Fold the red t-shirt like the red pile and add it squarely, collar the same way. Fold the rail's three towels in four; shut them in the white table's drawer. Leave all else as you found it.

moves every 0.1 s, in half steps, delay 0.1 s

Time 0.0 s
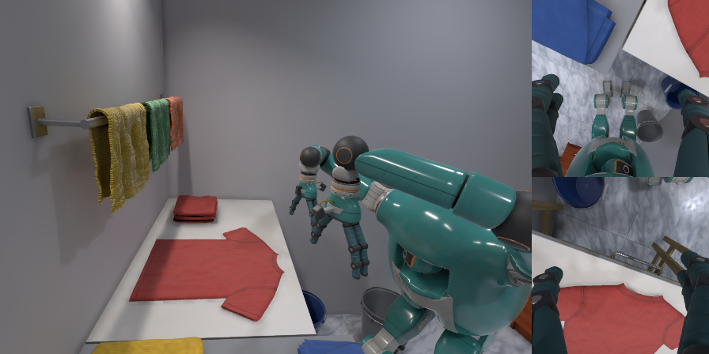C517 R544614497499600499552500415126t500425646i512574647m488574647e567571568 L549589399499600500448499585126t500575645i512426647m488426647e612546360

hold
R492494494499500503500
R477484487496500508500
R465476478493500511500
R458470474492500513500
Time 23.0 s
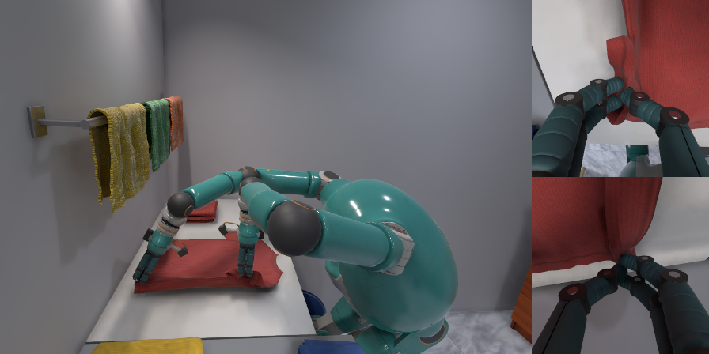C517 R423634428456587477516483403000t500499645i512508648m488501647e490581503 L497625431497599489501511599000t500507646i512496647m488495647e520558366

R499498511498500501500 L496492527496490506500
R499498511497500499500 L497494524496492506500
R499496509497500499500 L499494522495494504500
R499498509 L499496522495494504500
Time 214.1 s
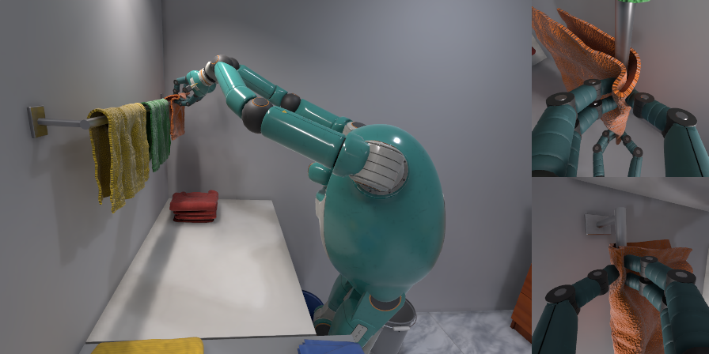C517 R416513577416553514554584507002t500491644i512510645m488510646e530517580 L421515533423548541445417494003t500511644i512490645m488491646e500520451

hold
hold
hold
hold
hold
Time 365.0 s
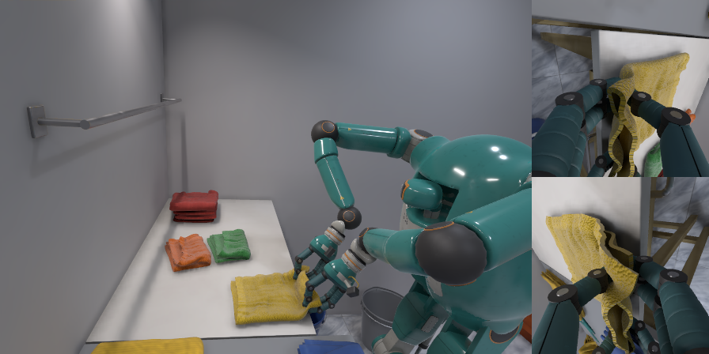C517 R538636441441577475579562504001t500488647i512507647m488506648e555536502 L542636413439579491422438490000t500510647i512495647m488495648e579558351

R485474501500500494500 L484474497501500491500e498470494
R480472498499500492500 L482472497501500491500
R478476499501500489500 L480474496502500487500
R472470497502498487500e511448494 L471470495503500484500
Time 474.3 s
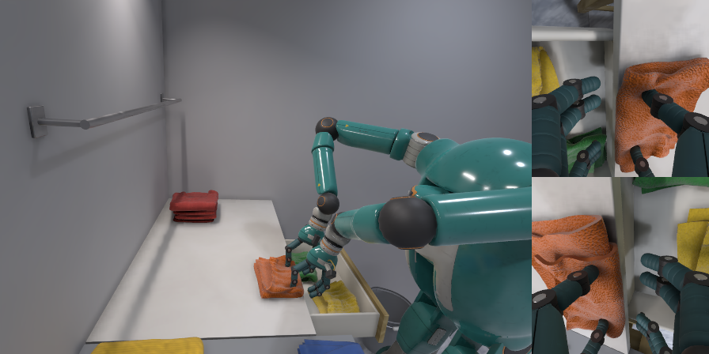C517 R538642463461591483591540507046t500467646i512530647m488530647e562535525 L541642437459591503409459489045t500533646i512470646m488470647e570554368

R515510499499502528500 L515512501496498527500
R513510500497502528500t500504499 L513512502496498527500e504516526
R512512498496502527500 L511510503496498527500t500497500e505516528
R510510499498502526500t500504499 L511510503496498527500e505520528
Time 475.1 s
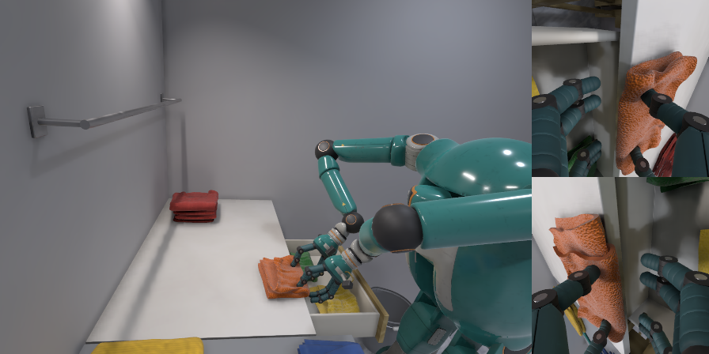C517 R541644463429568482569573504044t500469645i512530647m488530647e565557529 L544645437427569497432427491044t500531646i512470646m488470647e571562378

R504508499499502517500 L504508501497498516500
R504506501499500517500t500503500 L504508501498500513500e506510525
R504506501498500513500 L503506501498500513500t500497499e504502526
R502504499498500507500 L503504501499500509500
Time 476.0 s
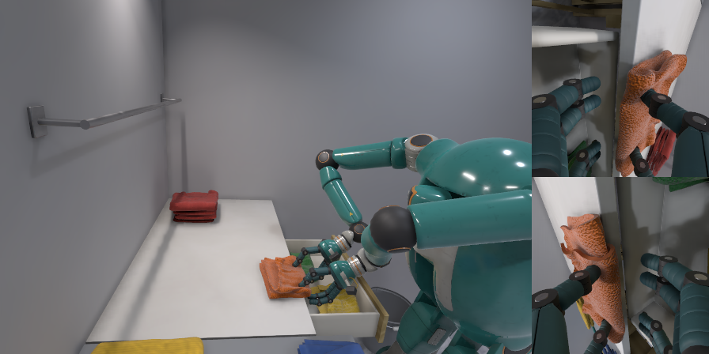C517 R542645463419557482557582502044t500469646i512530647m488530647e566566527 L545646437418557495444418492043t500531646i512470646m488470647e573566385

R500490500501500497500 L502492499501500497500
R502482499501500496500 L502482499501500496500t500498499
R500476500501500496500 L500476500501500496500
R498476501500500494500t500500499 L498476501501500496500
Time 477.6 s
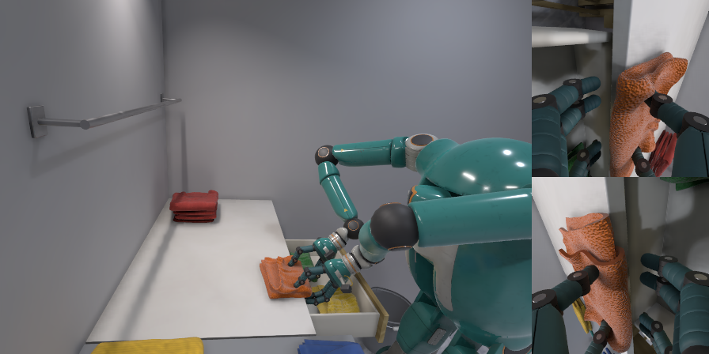C517 R539645463423561483562579503046t500467645i512530647m488530647e566562528 L542645437421561496439421491045t500533646i512470646m488470647e572563383

R515504501500500506500 L513504502500500506500
R511502501500500506500 L511502501499500504500t500497499
Rt500503500 L506502500499500503500
R503502501
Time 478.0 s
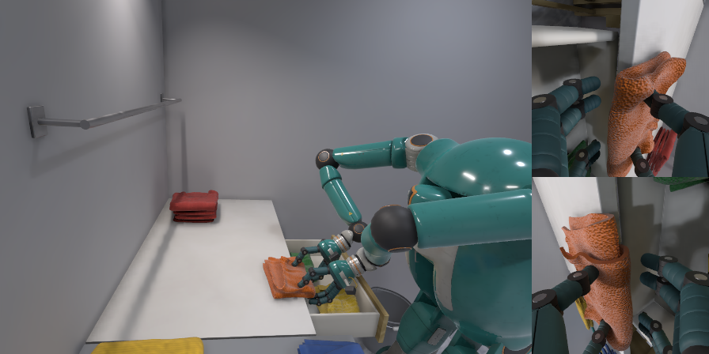C517 R541645463420557482557582502046t500468646i512530647m488530647e566565527 L545646437418558495443418491045t500532645i512470646m488470647e573565385

Rt500503500 Lt500497500
hold
R500500500
Rt500506500i500495500m500496500 Lt500495500i500504500m500504500
R497500499500502506500m500495500 L500500500501500502500t500494500i500505500m500505500
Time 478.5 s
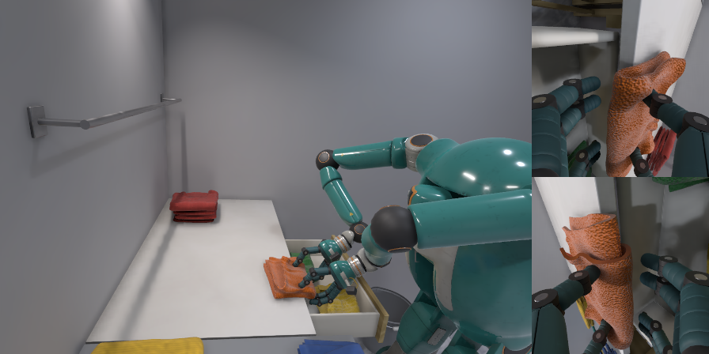C517 R542645463419556482557582502044t500469646i512530647m488530647e567566527 L545646437418557495443418492044t500532646i512470646m488470647e573566385

R496500499500502513500t500506500i500495500m500495500 L498498501499500504500m500505500
R498502501499502517500t500506499i500495500m500495500 L498496501499500504500t500494500i500505500m500505500
R496500501499502517500t500507499i500495500m500495500 L497496499499500504500t500499499i500505500m500505500
R496500499501502516500i500495500m500495500 L497496499499500504500m500505500
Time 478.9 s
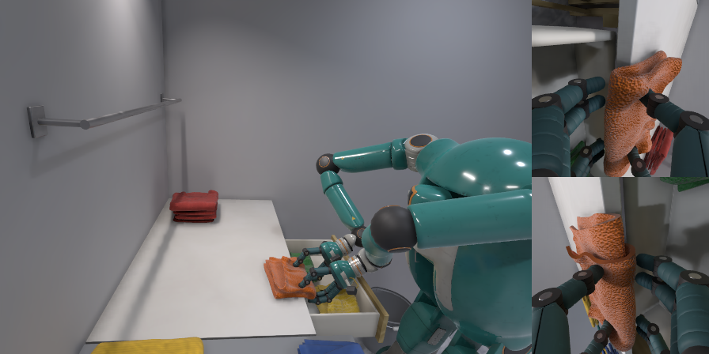C517 R541645463414548483549587501034t500473646i512524647m488524647e567569526 L545645437416555495446416492034t500528646i512476646m488476647e574566386

R497498499499502517500t500506500i500494500m500495500 L498496501499498504500i500504500m500505500
R498498501499502515500t500506500i500494500m500495500 L497496499499498504500i500504500m500505500
R498498501500500513500t500506500i500494500m500495500 L497494499499500504500i500504500m500505500
R500496500501500508500t500507499i500494500m500495500 L498494501i500504500m500505500
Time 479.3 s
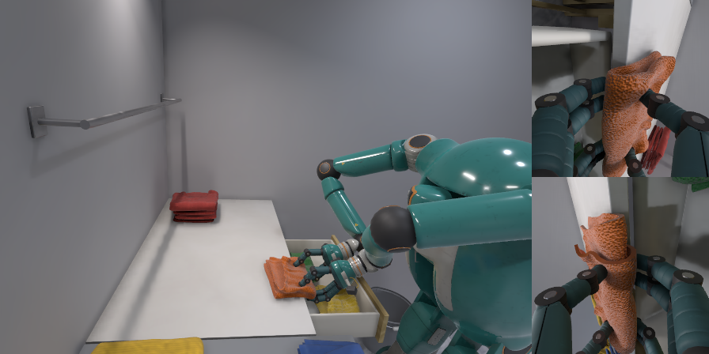C517 R540644463409538484538592500023t500478646i512518647m488519647e568575525 L544644437415552494449415492030t500528645i512481646m488482647e574566387

R500496500t500507499i500494500m500495500 L500494500i500504500m500505500
R500494500t500507499i500494500m500494500 L500494500i500504500m500505500e498488507
R500494500t500502499i500494499m500494499 L498494501i500505500m500505500e497482511
Ri500493499m500493499 L500496500i500505500m500506500e498482513
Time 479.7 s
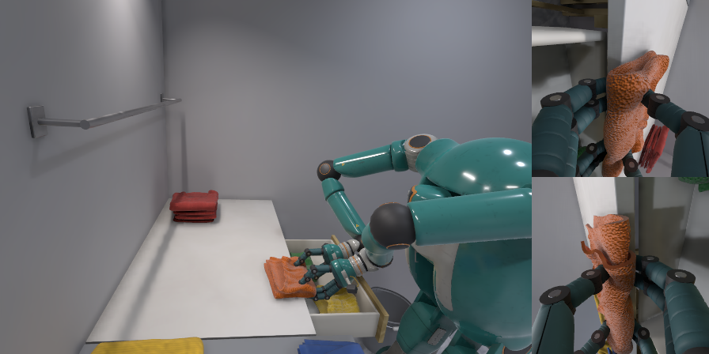C517 R540643463408536484536593501014t500482646i512512647m488515647e569575524 L544643437414551494449414492025t500528645i512485646m488488647e574565387

Ri500493499m500494499 L502498499i500505500m500506500e498486513
R500500500m500495500 Li500505500m500506499
Ri500494499m500495500 Li500505500m500506499
R500498500t500502499i500494499m500495500 Li500505500m500506500
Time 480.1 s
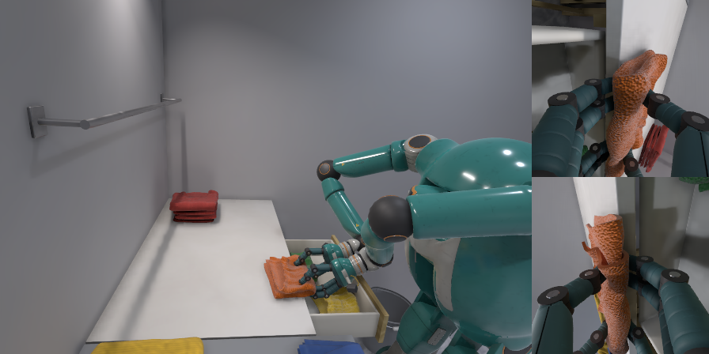C517 R540643463408536484536593501011t500480646i512507647m488509647e568575524 L544642437414551494449414492019t500528645i512491647m488494647e573562389

Ri500494500m500494500 Li500505500
Rm500494499 Li500505500m500504500
Ri500498499m500498499 Li500505500
Rt500511496i500493496m500494497 Lt500496499i500503498m500504498
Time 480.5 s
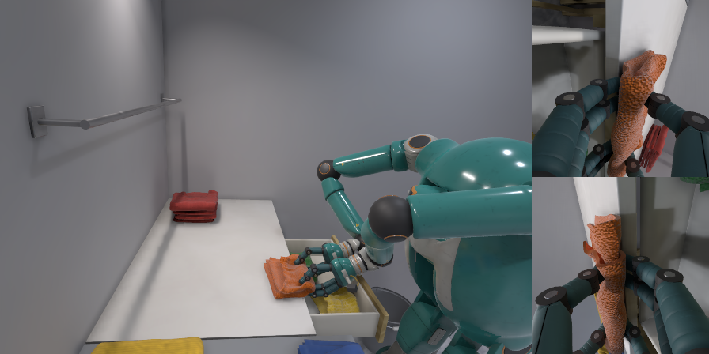C517 R540643463408536484536593501009t500478646i512504648m488504647e568575524 L544642437414551494449414492014t500529645i512496647m488499647e573562389

Rt500517494i500488494m500490495 Lt500489497i500507496m500508496
Rt500521491i500485492m500486493 Lt500482495i500510494m500512493
Rt500520492 Lt500483495i500510495m500512494
Ri500486493 Lm500512494
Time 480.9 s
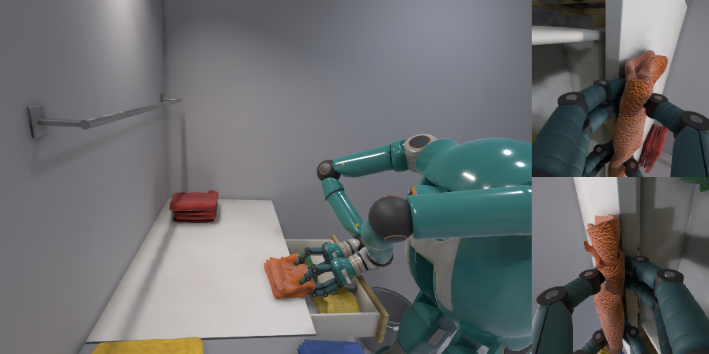C517 R540643463408536484536593501006t500480646i512503647m488504646e568575524 L544642437414551494449414492007t500525644i512500645m488501646e573562389

Lt500485495i500510495
hold
R501498502500500494500 L503494501500500494500
R503494501500498487500 L507488502501500489500
R503490501501498485500 L509484501502498487500
R504490501501498485500 L509486501504498486500
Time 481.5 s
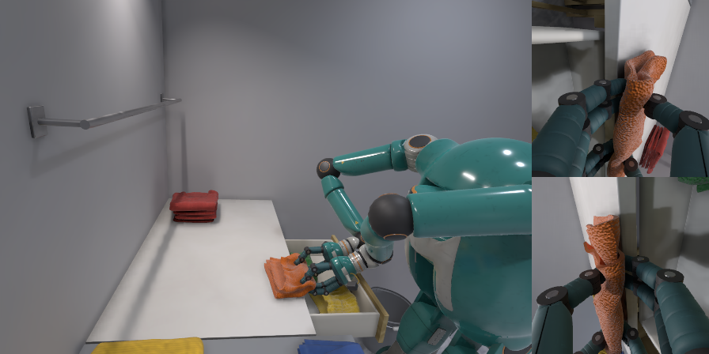C517 R541642463410540484540592501006t500480646i512503647m488504646e568573526 L545641437416555494446416492007t500524645i512500645m488501646e572560388

R504490501501498485500e492464509 L509486501504500486500t500485495
R505488503501498483500e492462509 L509486501501500485500
R507486502500498481500 L511482501501500483500
R507488502499498479500 L513484502503500482500
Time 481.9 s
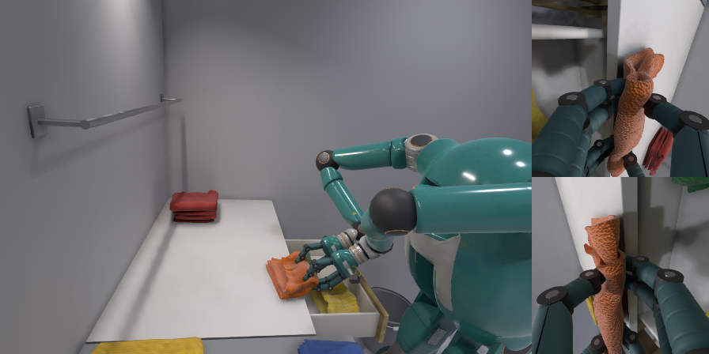C517 R542640464415550483551586502006t500481646i512503647m488504646e567565528 L547638438423564495437423490007t500524644i512500645m488501646e571555385

R507486502499498479500m500487494 L513480502504498482500
R509484503501496478500 L515482501504498480500
R509482503503496476500 L515482501504500480500
R511482503502498474500 L517480501503500478500e498472480
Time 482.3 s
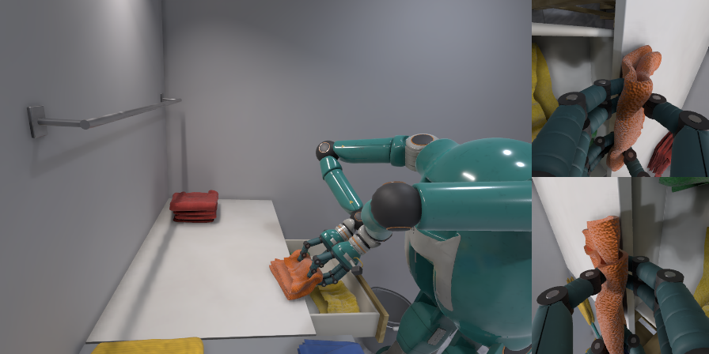C517 R544637464425563481564577504006t500481645i512503647m488504647e566556531 L550634438433574496427433488007t500524644i512500645m488500646e570551380

R516480503502498474500 L519480500503500478500
R518476504502496474500 L520480502503500476500
R523476505503496472500 L524482503504500473500
R523474505503496470500 L524480503504498475500
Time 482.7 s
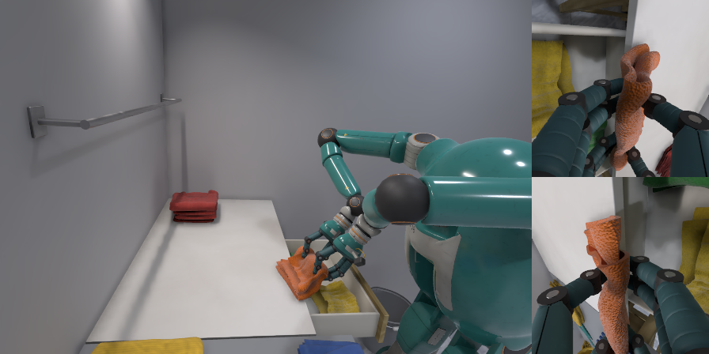C517 R548633464439577480577563507006t500482645i512504647m488504647e568544534 L555630439447585498416447486006t500524644i512500645m488500646e569546376

R525478504503496470500 L527482504504498475500
R527480506504496469500 L529486505504498475500
R530480507504496469500 L522492503503498482500i500511495
R529484505504496473500 L511498501
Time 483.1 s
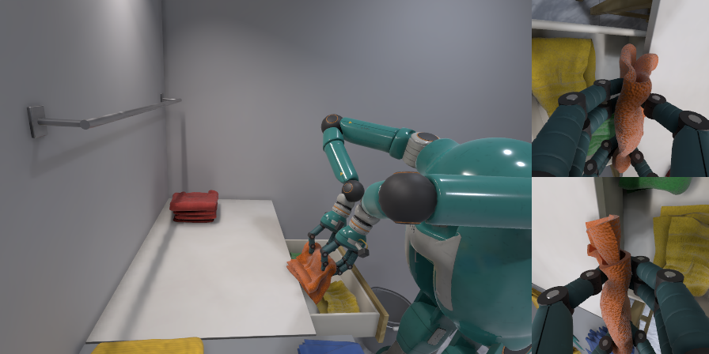C517 R554628465459589481589544511005t500482645i512504647m488505647e570531536 L561627440463593501408464484006t500523644i512500645m488500647e569544371

R518494503 L500510500498498507500
R503506501499498503500 L494522500496496518500
R494520500497498516500 L492526501496496525500e501512534
R489526499497500524500 L491524499496498525500t500485495
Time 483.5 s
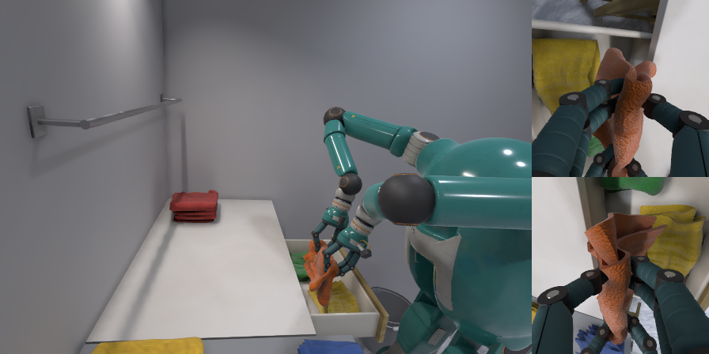C517 R558626466468593481593535514005t500482645i512504647m488505647e571527536 L562629440460592499410461483006t500523644i512500646m488500647e569545373

R489526499496500527500e491552499 L494520500497498522500
R491522499496502527500 L494518500497498522500
R495520497497502524500 L496518499497500522500
R495518497497502522500 L497516499496500520500
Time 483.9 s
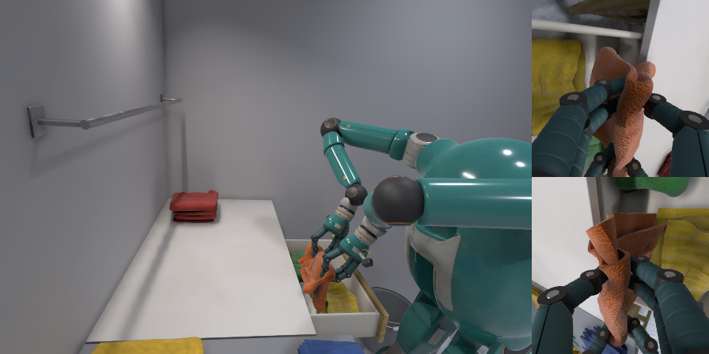C517 R555632466451585479585552512005t500482645i512504647m488505647e569538536 L560633440445583496418445483006t500524644i512500645m488501646e569549380

R496518499497502522500 L497516499496498518500
R496516501497502522500 L498516501496498518500
R498516501498500520500 L498514501497500518500
R497516499497500518500 L497512499497500516500
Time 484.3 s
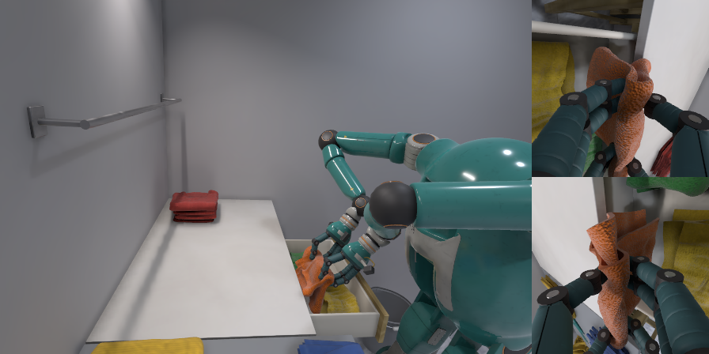C517 R554635466438575478575565510006t500482645i512504647m488504647e569549536 L559637439433574493427433485006t500524645i512501645m488501646e571553386

R497514499497502518500 L497512499497498516500
R498512501497502516500 L498512501496498514500
R500512500499500515500 L498510501498500513500e508510523
R500512500499500515500 L500510500498500513500
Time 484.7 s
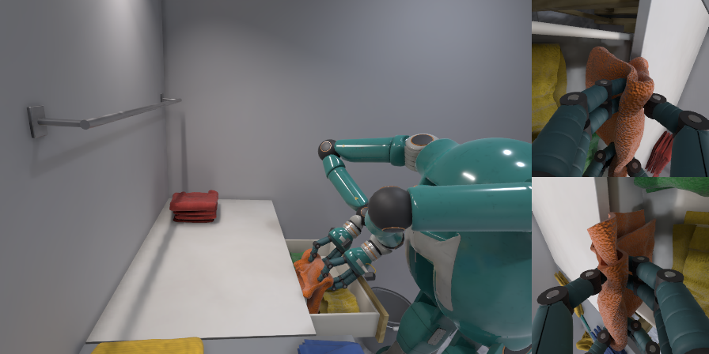C517 R553638466428566477566575508005t500481645i512503647m488504647e569558535 L558639439425566491436425486006t500524645i512501645m488501646e573558391

hold
R500502500 L500502500
hold
hold
